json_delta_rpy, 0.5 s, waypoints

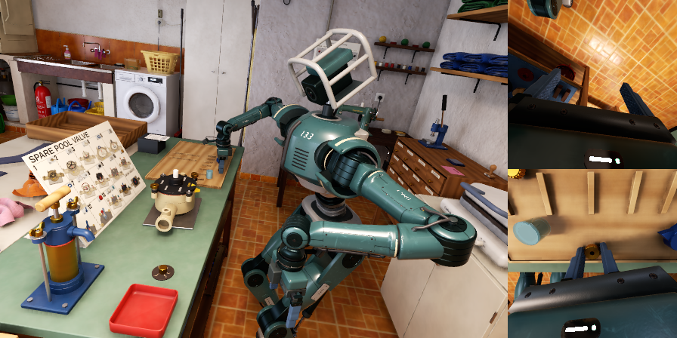R 285 -434 843, 0 0 -100, -12 -99 0, 28. L 281 403 853, 0 0 -100, 0 100 0, 110. Base. Camera 571 916 1437, -29 -88 -38, -96 27 12

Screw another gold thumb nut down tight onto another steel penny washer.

{"right": {"position": {"x": 0.0, "y": 0.0, "z": 5.0}, "rotation": {"roll": 0.2, "pitch": -0.1, "yaw": -0.6}, "grip": 0.11}, "left": {"position": {"x": -0.2, "y": -0.2, "z": 1.1}}, "base": {"forward": 0.1, "left": 0.6, "turn_left": 0.0}}
